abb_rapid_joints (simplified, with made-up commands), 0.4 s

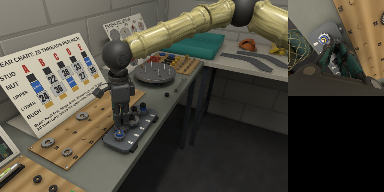R joints 105 25 72 96 -77 -77 13, 752 11 70, -1 0 -100, 81 -58 0, 19. Torso joints 564. Camera 356 402 509, 51 -67 -53, -79 -61 1
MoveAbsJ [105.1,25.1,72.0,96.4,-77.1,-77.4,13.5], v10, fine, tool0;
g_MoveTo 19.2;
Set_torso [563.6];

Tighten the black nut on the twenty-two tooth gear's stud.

MoveAbsJ [105.3,24.9,71.7,96.4,-77.3,-77.4,14.7], v10, fine, tool0;
g_MoveTo 34.2;
